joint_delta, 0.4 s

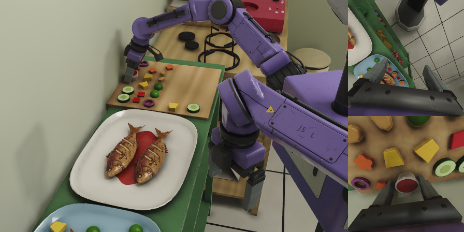R joints 146 48 -25 66 -2 -53 -3, 483 -703 34, 28 -13 -95, 44 90 0, 66. L joints 155 41 62 111 -3 -114 119, 370 139 266, 0 0 -100, -37 93 0, 94. Torso joints 769. Base. Camera 589 638 844, -16 -78 -61, -98 21 0

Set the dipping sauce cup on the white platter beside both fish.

R498501501498500499500494 B500500500
